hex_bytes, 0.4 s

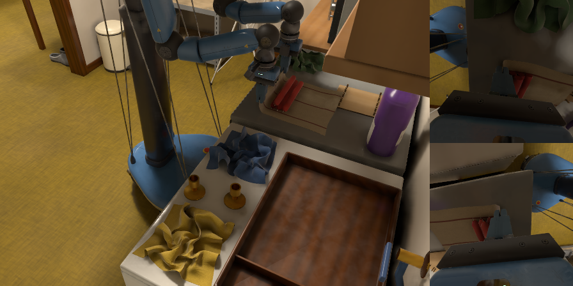R 159 707 1015, 0 100 0, -89 0 45, 2. L 271 713 1219, 0 100 0, 89 0 -46, 2. Base. Camera 1610, 0 67 74, 100 0 0

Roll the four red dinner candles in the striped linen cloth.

7FD730788800800800F757FD8B07A6800800800F7B800800800
